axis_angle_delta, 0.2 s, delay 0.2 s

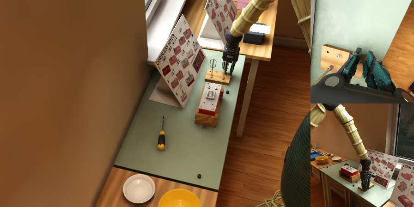R 581 -580 42, 0 -1 -100, -99 -14 0, 17. Base. Camera 286 888 1393, 31 -60 -74, -91 -42 -4

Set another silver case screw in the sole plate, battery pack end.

position: 0.0 0.0 -0.1; gripper: 0.0
base: 0.0 0.0 0.0
